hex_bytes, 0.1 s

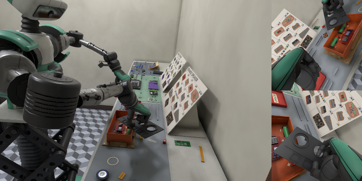R 28 445 692, -5 100 -2, 81 6 58, 8, tips 18 31 107, 18 62 109, 6 45 63, -10 43 56, -22 42 51. L -58 417 993, 0 100 0, -83 -1 55, 0, tips 21 -44 80, 17 -48 125, 6 -44 74, -10 -40 66, -22 -38 60. Base. Camera 1347, 2 37 93, 100 -5 0

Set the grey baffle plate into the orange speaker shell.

9187AD7EA7D68058A9FFF800800800800800800800800800800800800800800800800800800800800800FFF800800800800800800800800800800800800800800800800800800
